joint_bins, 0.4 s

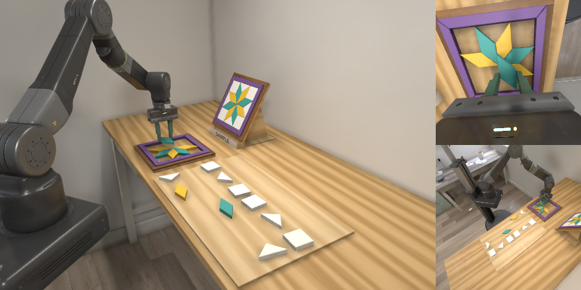R joints -8 59 66 0 55 -44, 675 19 72, -1 0 -100, -79 61 0, 37. Torso joints 502. Base. Camera -387 -709 584, 83 39 -40, 41 -91 -4

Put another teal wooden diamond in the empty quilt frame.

121 143 106 127 135 134 63 128 128 128 128
